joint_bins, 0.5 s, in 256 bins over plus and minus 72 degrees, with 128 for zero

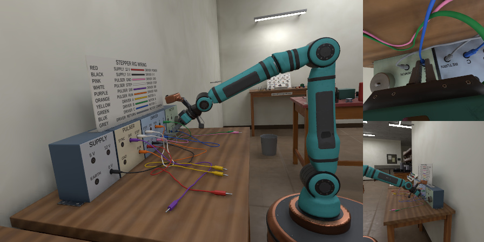R joints -22 -4 117 -14 16 17, 715 253 54, 74 23 -63, -30 95 0, 11. Camera 3 1161 310, 58 -80 -18, -81 -57 -9

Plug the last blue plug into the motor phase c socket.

128 131 125 129 128 127 0
